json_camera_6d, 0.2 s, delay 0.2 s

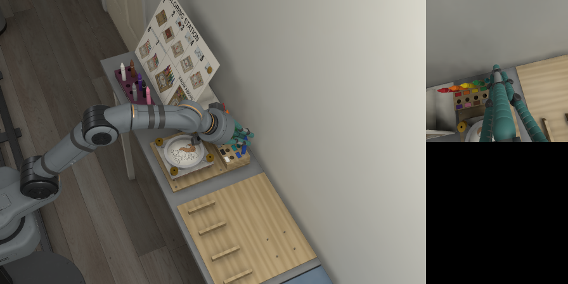R 108 -12 1652, 60 19 78, 71 33 -62, 16. Base. Camera 2295, 4 -59 -81
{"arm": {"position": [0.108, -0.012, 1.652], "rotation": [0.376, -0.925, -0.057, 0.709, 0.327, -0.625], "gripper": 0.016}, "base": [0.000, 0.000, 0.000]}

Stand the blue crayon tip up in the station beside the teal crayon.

{"arm": {"position": [0.107, -0.007, 1.660], "rotation": [0.376, -0.925, -0.057, 0.709, 0.327, -0.625], "gripper": 0.011}, "base": [0.000, 0.000, 0.000]}
